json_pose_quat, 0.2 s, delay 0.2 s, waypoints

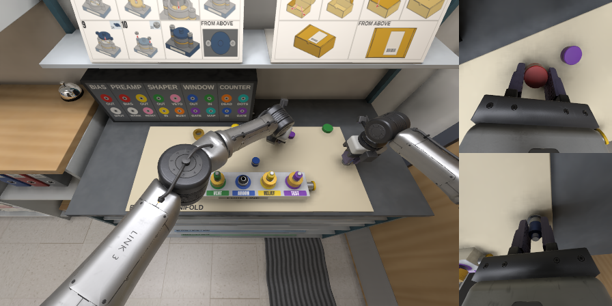R 549 -432 41, 1 0 -100, 0 -100 0, 21. L 657 -180 29, 35 -21 -91, -50 -86 0, 37. Base. Head 0 59. Camera 228 0 603, 52 0 -85, 0 -100 0
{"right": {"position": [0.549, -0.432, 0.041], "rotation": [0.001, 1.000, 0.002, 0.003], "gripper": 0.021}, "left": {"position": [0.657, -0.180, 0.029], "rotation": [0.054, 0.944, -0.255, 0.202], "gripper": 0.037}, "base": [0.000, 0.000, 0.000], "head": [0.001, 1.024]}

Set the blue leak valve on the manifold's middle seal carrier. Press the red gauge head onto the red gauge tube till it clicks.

{"right": {"position": [0.549, -0.432, 0.047], "rotation": [0.001, 1.000, -0.003, 0.000], "gripper": 0.000}, "left": {"position": [0.657, -0.180, 0.036], "rotation": [0.054, 0.944, -0.257, 0.200], "gripper": 0.000}, "base": [0.000, 0.001, 0.000], "head": [0.000, 1.024]}
